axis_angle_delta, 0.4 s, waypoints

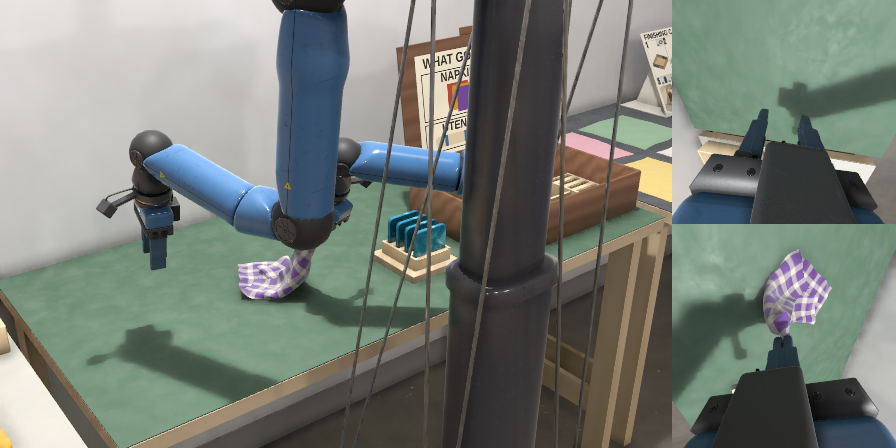R 380 12 946, 45 0 -89, 87 24 44, 2. L 439 337 978, 21 -1 -98, -96 18 -21, 44. Base. Camera -880 863 1678, 74 -53 -42, -59 -81 -1

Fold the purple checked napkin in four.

right position: 1.0 -0.1 2.4; rotation: -0.40 -0.16 0.90 4.2; gripper: 0.3
left position: 0.2 -0.9 0.2; rotation: -0.90 0.25 0.35 4.8
base: 0.0 0.0 0.0
